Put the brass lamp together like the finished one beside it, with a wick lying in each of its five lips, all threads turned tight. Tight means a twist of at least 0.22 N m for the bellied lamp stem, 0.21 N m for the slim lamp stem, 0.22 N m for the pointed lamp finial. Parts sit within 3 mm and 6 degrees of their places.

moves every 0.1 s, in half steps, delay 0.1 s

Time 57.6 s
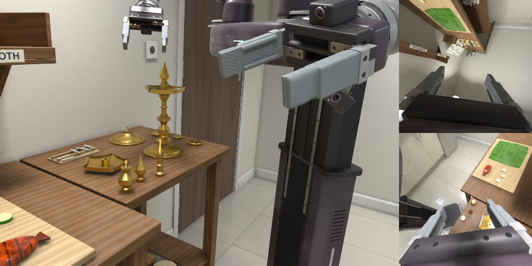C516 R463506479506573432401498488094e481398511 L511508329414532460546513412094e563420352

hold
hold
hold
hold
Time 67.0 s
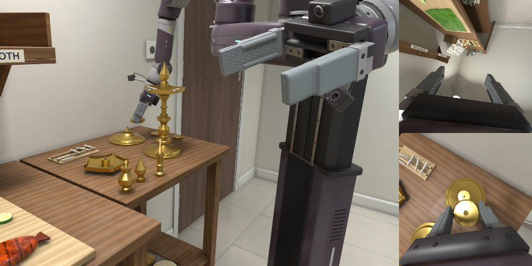C516 R442580563457590492483501599060e479461552 L511508330414532460546513412094e562420352

hold
hold
hold
hold
R485498497
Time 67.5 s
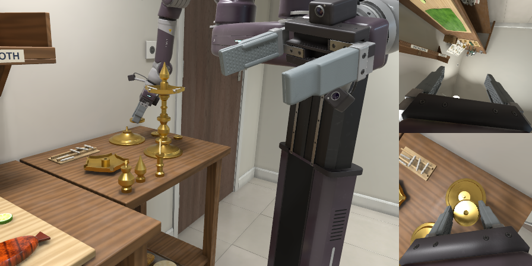C516 R441580563456589492483500599060e479461551 L511507330414532460546513412094e562420352

R471498492
R464500490
R464504490
R471508492
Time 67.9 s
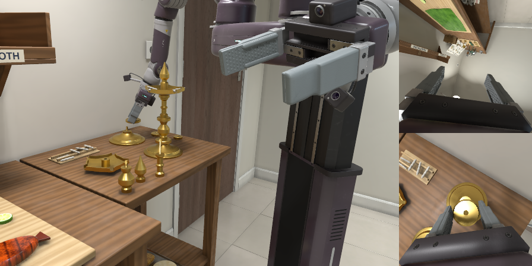C516 R438580562456589492483500599060e475462550 L511507330414532460546513412094e562420352

R481510495
R490510497
R496512498
R500512500
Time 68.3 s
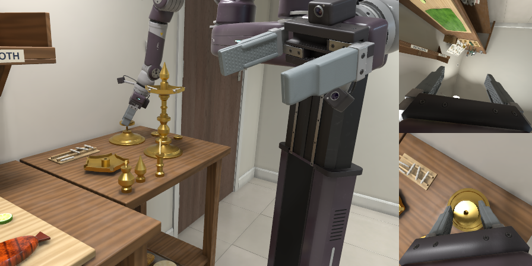C516 R432583560456589492483500599060e473465548 L511507330414532460546513412094e562420352

R502512499
R502508499
hold
hold
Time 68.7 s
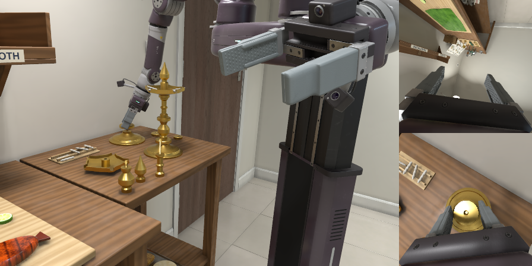C516 R431586560456589492483500599060e472468548 L511507330414532460546513412094e562420352

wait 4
R502494499
hold
hold
R502496499
hold
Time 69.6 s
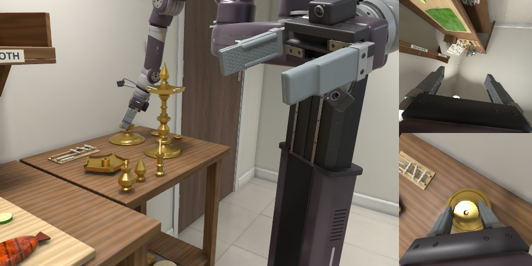C516 R431585560456589492483500599060e472468548 L511507330414532460546513412094e562420352

hold
R502502499500498500500
R502506499
R502510499
R502510499
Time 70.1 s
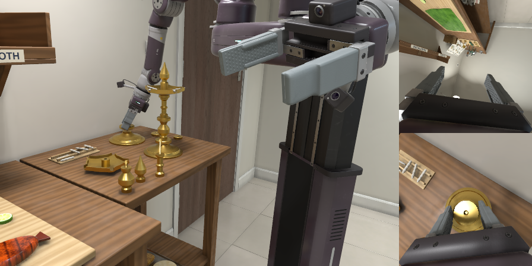C516 R431587560456589492482500598060e472468548 L511507330414532460546513412094e562420352

R502508499
R502504499
hold
R502500499500500500514
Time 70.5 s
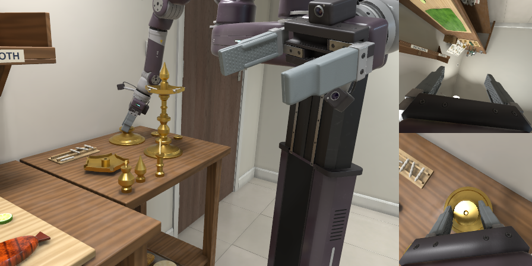C516 R432589560456589492482500598060e472471548 L511507330414532460546513412094e562420352

hold
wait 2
R500498500
hold
hold
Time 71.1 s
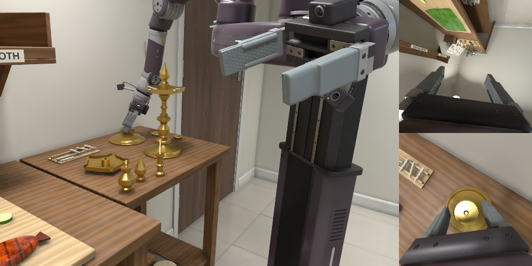C516 R431589560456589492482500598074e472471548 L511507330414532460546513412094e562420352

hold
R502470499502500499500
R503440500505502496500
R502412499511502492500
R504398495514502489500
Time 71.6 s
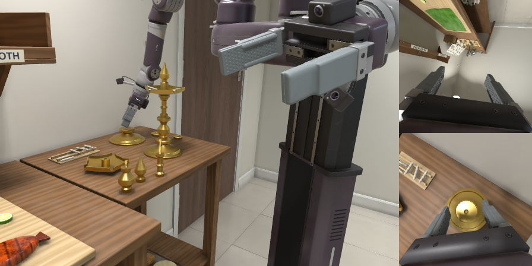C516 R432581561458590494483498599074e472465547 L511507330414532460546513412094e562420352

R500390487516502485500
R499398483515502486500
R499436486510500490500
R501476494
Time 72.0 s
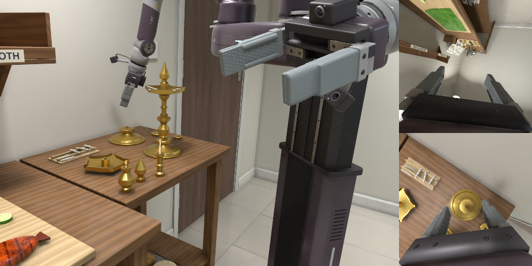C516 R431560559466594505483488598074e471443539 L511508330414532460546513412094e562420352

hold
R501500502
hold
hold
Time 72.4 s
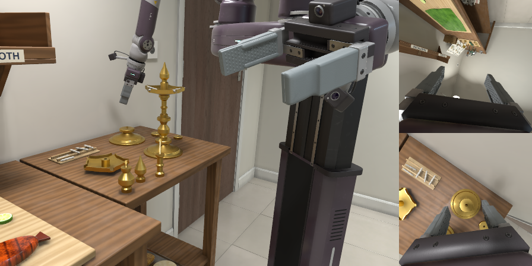C516 R431559559467594506483488598074e470440538 L511507330414532460546513412094e562420352

hold
R500488493500500500490
R494456479506502495500
R488426459511502492500e498432441
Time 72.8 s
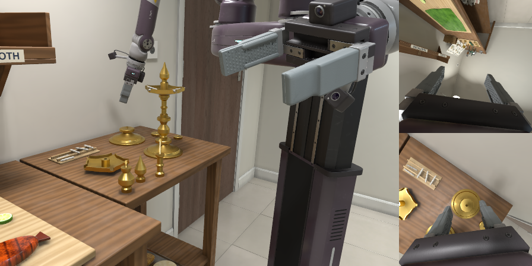C516 R431558558467594506483488598064e470439538 L511508330414532460546513412094e562420352

R481420436513500490500e502430423
R477434417508500491500
R470454402502500496500
R467476394496498501500
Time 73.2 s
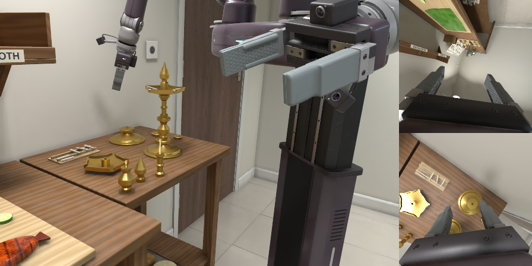C516 R426543544473595513483481597064e469426525 L511508330414532460546513412094e562420352

R469500393490496503500
R472510391490496503500
R479512390490498503500
R488514386490498503500
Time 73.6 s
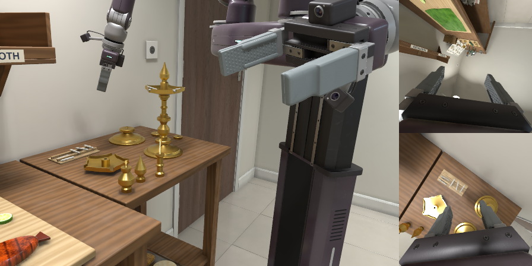C516 R420543522472596508481486597064e465423511 L511508330414532460546513412094e562420352

R498514386488496501500
R509516387490496500500
R522516390490496500500
R534516393490498500500
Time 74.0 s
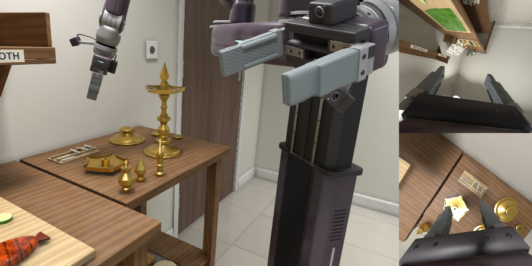C516 R420546499471596502479492598064e465427498 L511508330414532460546513412094e562420352

R546514399490498500500
R554514403488496501500
R565514407487496503500
R567514416488496504500
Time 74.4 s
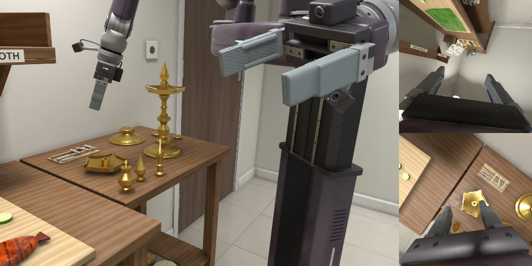C516 R427549480471596497478497597064e473430487 L511508330414532460546513412094e562420352

R554512439491498504500
R537510459
R527510469497498502500
R525510471497498502500
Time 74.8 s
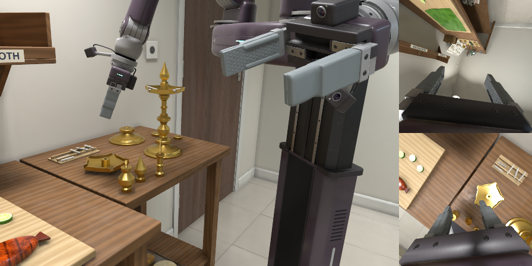C516 R439552465468594491477501597064e486435482 L511508330414532460546513412094e562420352

R527512467496498505500e501500474 Le500500500
R540524454496500508500e489502456
R555544428493498510500e489522430
R563578411490496513500
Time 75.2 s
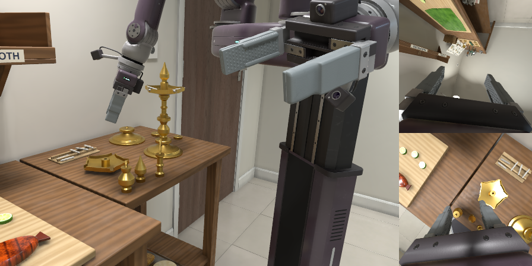C516 R444554460465593493477499597064e488435478 L511507330414532460546513412094e562420352

R551584431494498512500
R524574469500500510500
R513564490
R503538500500500503500
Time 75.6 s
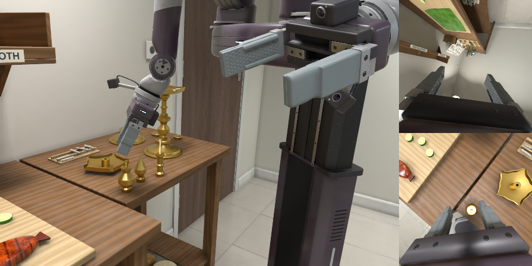C516 R453569448458590490475500597064e489449464 L511508329414532460546513412094e562420352

hold
hold
hold
R501500502
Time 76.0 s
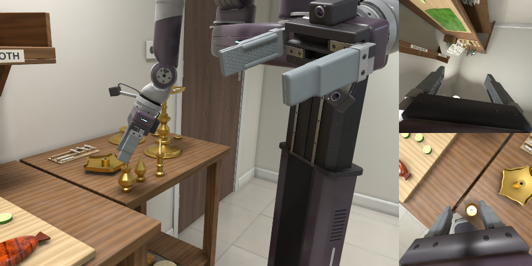C516 R453574447457590490475499597064e489454463 L511508330414532460546513412094e562420352

hold
hold
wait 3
R501500504
R500500507
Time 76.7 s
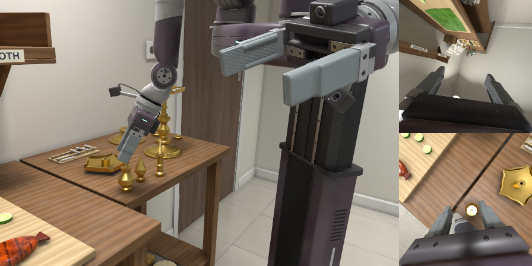C516 R453574447457590490475499597064e490454463 L511508330414532460546513412094e562420352

hold
hold
hold
R502488506502496496500
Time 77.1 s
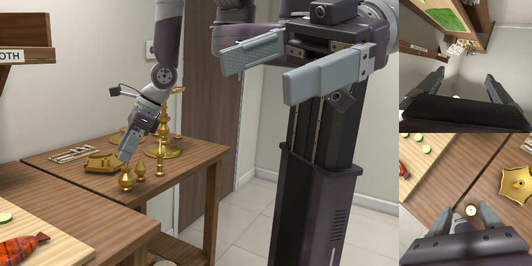C516 R453574448457590490475499597064e489454464 L511508330414532460546513412094e562420352

R503480510501494492500
R502488516502490486500
R503504523504486482500
R502518519503488485500
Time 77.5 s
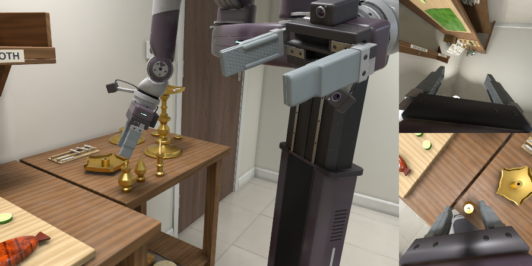C516 R454572450464593489470500595064e489451466 L511508330414532460546513412094e562420352

R502526509503492490500
R501520502
hold
R501498502
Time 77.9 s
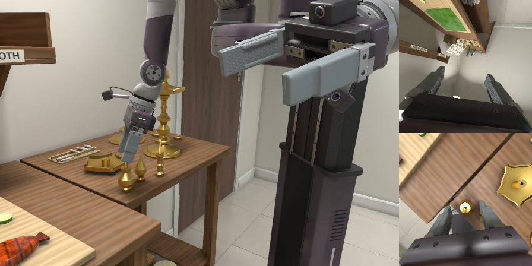C516 R454576452471595489465500594064e486454468 L511508330414532460546513412094e562420352

hold
hold
hold
hold
hold
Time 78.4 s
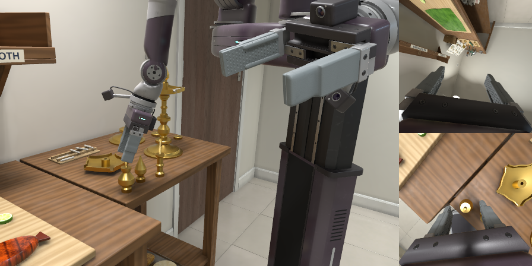C516 R454576452471595489465500594064e486454468 L511508330414532460546513412094e562420352

hold
hold
R500500500
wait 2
R500498503
R500500503500500500490
